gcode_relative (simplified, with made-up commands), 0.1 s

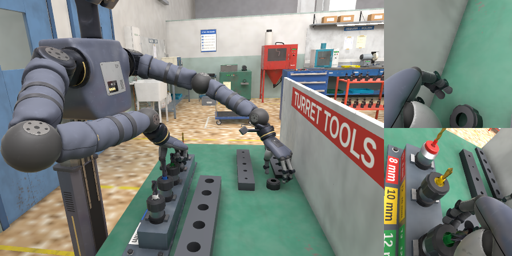R 358 -82 117, 0 -1 -100, 43 90 -1, 56, tips 15 11 125, 24 82 126, 6 82 126, -10 41 61, -21 39 56. L 704 64 52, 0 0 -100, -76 65 0, 66, tips 15 -6 124, 23 -87 126, 6 -87 126, -10 -40 66, -22 -39 59. Base. Camera 646 -811 494, -27 92 -29, 96 27 -4

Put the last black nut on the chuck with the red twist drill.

T1 G91 G1 X0.3 Y0.0 Z0.3 A0.1 B0.0 C8.9 S56.4
T1 M100 (little) -0.4 0.1 1.0
T2 G91 G1 X0.0 Y0.0 Z0.0 A0.0 B0.0 C0.0 S66.2
